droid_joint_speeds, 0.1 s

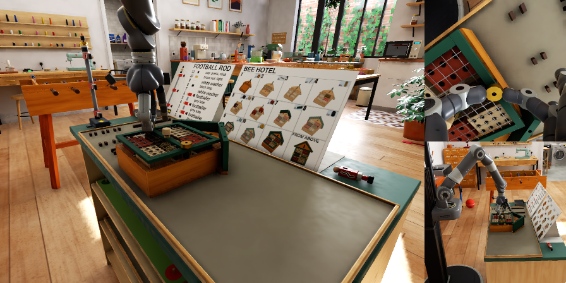R joints -12 39 19 110 -32 40 -14, 517 239 108, 1 0 -100, 66 75 0, 22, tips 0 -25 158, 30 101 174, 0 20 160, -30 103 173. Torso joints 767. Camera 186 -328 309, 67 65 -36, 69 -72 0

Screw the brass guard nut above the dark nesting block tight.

[0.35, 0.09, 0.45, 0.00, -0.51, 0.14, -1.80, 0.83, 0.000, 0.000, 0.000, 0.000, 0.000, 0.000, 0.000, 0.000, 0.000, 0.000, 0.000, 0.000, 0.000]
